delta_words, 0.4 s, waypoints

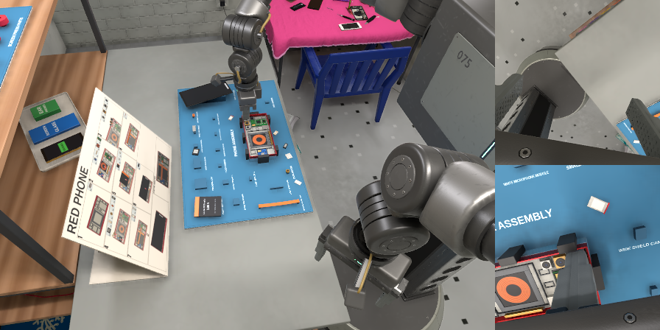R -2 787 781, 1 100 0, -14 0 99, 0. L 178 592 206, 0 100 0, -76 0 65, 110. Base. Camera 836, 0 80 60, 100 0 0

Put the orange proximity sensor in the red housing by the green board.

R left 54 up 13 away 10 cw 28 open 14 L right 1 up 1 cw 1 B500500500
